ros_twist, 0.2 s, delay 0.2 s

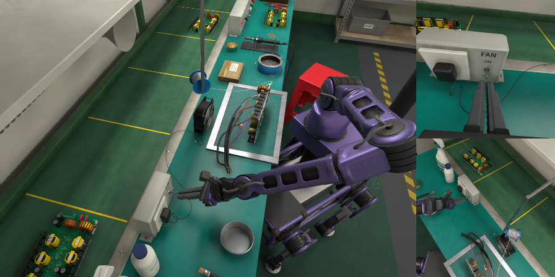R 600 -34 62, 58 -58 -57, -71 -71 0, 3. Camera 749 384 840, -33 -57 -75, -87 50 1

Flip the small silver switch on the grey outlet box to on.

twist: {linear: {x: -0.100, y: 0.100, z: 0.105}, angular: {x: 0.01, y: -0.01, z: 0.01}}
gripper: {position: 0.062}
